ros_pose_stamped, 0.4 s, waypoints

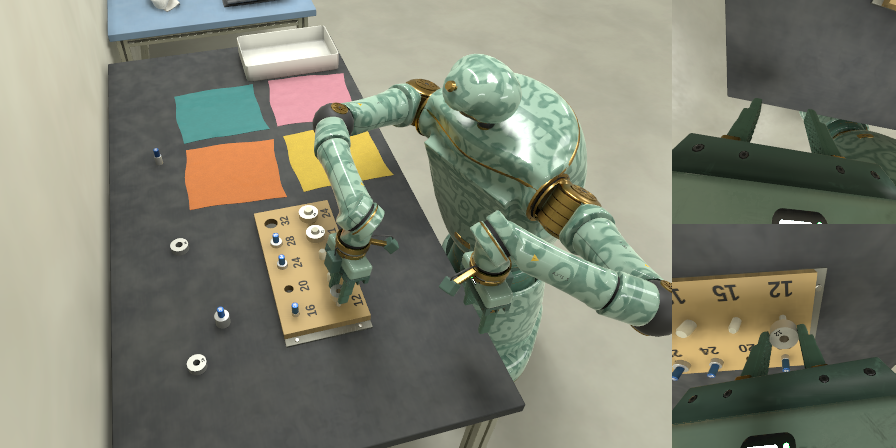R 609 58 73, 21 -3 -98, 16 99 0, 35. L 460 300 153, -1 1 -100, -34 -94 0, 57. Base. Camera 1055 689 1078, -40 -57 -72, -82 57 0
right_pose: {position: {x: 0.6091, y: 0.0580, z: 0.0733}, orientation: {x: 0.081, y: 0.991, z: -0.006, w: 0.106}}
right_gripper: {position: 0.0349}
left_pose: {position: {x: 0.4599, y: 0.3000, z: 0.1526}, orientation: {x: -0.985, y: 0.173, z: 0.006, w: 0.004}}
left_gripper: {position: 0.0574}
base: {forward: 0.0000, left: 0.0000, turn_left: 0.000}

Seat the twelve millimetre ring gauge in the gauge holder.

right_pose: {position: {x: 0.6093, y: 0.0587, z: 0.0682}, orientation: {x: 0.081, y: 0.991, z: -0.006, w: 0.106}}
right_gripper: {position: 0.0249}
left_pose: {position: {x: 0.4598, y: 0.2997, z: 0.1527}, orientation: {x: -0.985, y: 0.173, z: 0.006, w: 0.004}}
